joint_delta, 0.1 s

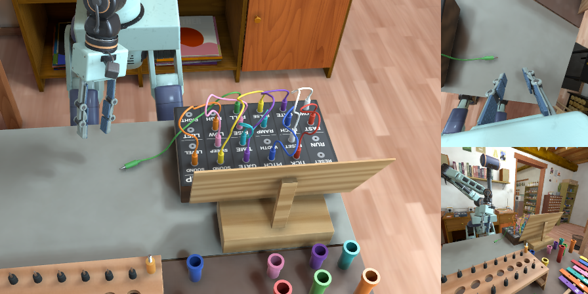R joints 73 50 94 139 -82 66 36, 415 -42 110, 31 -19 -93, 50 -80 32, 44. Torso joints 264. Base. Camera 1192 105 933, -64 11 -76, 11 99 5

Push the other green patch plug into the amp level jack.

R376492448452527555387500 B500500500
